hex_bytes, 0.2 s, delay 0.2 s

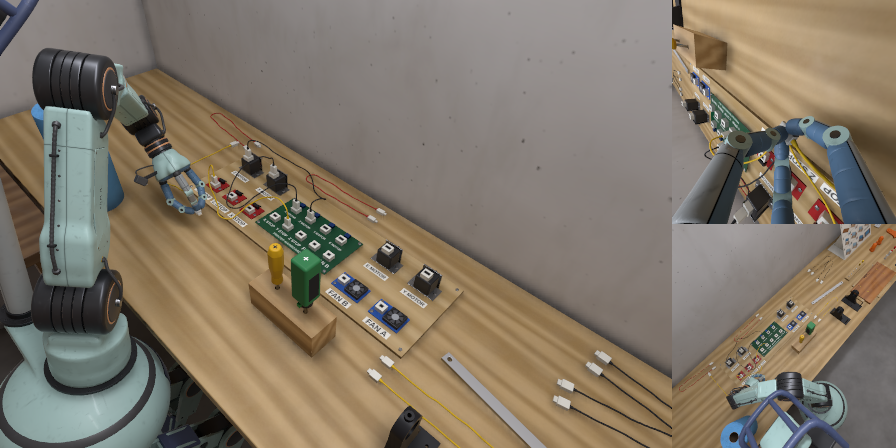R -319 753 846, 51 76 -42, -38 63 68, 4, tips 0 -3 144, 13 3 145, -12 4 145. Base. Camera 1679, 3 69 73, 100 -4 0

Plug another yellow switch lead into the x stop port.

7A77AD7906CF7E0946FFF8007FE80E7F380D800800800800800800800
